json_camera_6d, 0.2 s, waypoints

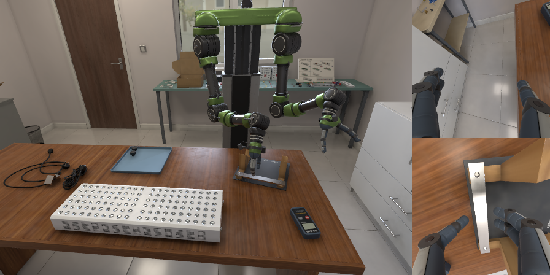R 235 154 1083, 7 88 47, 38 -46 80, 44, tips 0 -31 146, 12 29 147, -12 30 147. L 631 32 1053, 29 92 -25, -91 35 22, 126, tips 0 75 145, 12 -74 147, -12 -74 147. Base. Camera 704, -3 -89 -45
{"right": {"position": [0.235, 0.154, 1.083], "rotation": [-0.923, -0.120, 0.365, 0.378, -0.464, 0.801], "gripper": 0.044, "thumb": [0.000, -0.031, 0.146], "index": [0.012, 0.029, 0.147], "middle": [-0.012, 0.030, 0.147]}, "left": {"position": [0.631, 0.032, 1.053], "rotation": [-0.292, -0.167, -0.942, -0.911, 0.347, 0.221], "gripper": 0.126, "thumb": [0.000, 0.075, 0.145], "index": [0.012, -0.074, 0.147], "middle": [-0.012, -0.074, 0.147]}, "base": [0.000, 0.000, 0.000]}

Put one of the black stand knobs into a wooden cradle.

{"right": {"position": [0.216, 0.089, 1.058], "rotation": [-0.909, -0.136, 0.393, 0.410, -0.459, 0.788], "gripper": 0.043, "thumb": [0.000, -0.031, 0.145], "index": [0.012, 0.029, 0.147], "middle": [-0.012, 0.031, 0.147]}, "left": {"position": [0.631, 0.032, 1.053], "rotation": [-0.292, -0.167, -0.942, -0.911, 0.348, 0.221], "gripper": 0.126, "thumb": [0.000, 0.075, 0.145], "index": [0.012, -0.074, 0.147], "middle": [-0.012, -0.074, 0.147]}, "base": [0.000, 0.000, 0.000]}
